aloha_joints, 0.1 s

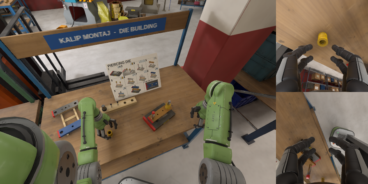R joints 3 -17 86 40 126 140 -73, 502 -221 188, 0 0 -100, -96 -27 0, 37, tips 18 -26 146, 18 27 146, -18 27 147, -18 -27 147. L joints 27 -29 56 75 79 -150 -151, 362 264 72, -7 -34 -94, 98 -19 0, 51, tips 19 34 147, 18 -33 147, -18 -33 146, -18 34 146. Torso joints 835. Base. Camera 108 20 818, 62 16 -76, 25 -97 0
[0.469, -0.504, 0.974, 1.309, 1.380, -2.618, -2.631, 0.40, 0.019, 0.034, 0.147, 0.018, -0.033, 0.147, -0.018, -0.033, 0.146, -0.018, 0.034, 0.146, 0.055, -0.296, 1.508, 0.689, 2.197, 2.446, -1.272, 0.30, 0.018, -0.026, 0.146, 0.018, 0.027, 0.146, -0.018, 0.027, 0.147, -0.018, -0.027, 0.147, 0.835, 0.000, 0.000, 0.000]

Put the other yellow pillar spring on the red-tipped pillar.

[0.466, -0.467, 0.890, 1.327, 1.324, -2.554, -2.690, 0.41, 0.019, 0.034, 0.147, 0.018, -0.034, 0.147, -0.018, -0.034, 0.146, -0.018, 0.034, 0.146, 0.056, -0.292, 1.504, 0.688, 2.199, 2.444, -1.271, 0.30, 0.018, -0.027, 0.146, 0.018, 0.027, 0.146, -0.018, 0.027, 0.147, -0.018, -0.027, 0.147, 0.835, 0.000, 0.000, 0.000]
